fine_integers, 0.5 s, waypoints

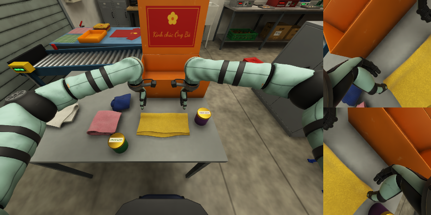R 566 -108 65, -47 0 -88, 88 0 -47, 30, tips 13 18 104, 18 61 105, 4 61 105. L 566 93 64, -47 0 -88, -88 0 47, 30, tips 13 -18 104, 18 -61 105, 3 -61 105. Base. Head 0 36. Camera 214 0 474, 64 0 -77, 0 -100 0
56589,-10825,6497,-19508,-19511,4868,3034,1277,1801,10430,1754,6093,10498,358,6097,10490,56568,9287,6437,19460,-19474,-4809,3017,1262,-1804,10446,1782,-6079,10506,331,-6083,10537,0,0,0,12,6209

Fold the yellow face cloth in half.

55106,-17831,13895,-18778,-23418,2532,3115,1269,1812,10431,1740,6101,10481,362,6091,10493,54978,7569,11153,15199,-26125,-2687,3025,1281,-1745,10447,1747,-6158,10582,269,-6089,10534,2,5,0,12,6213
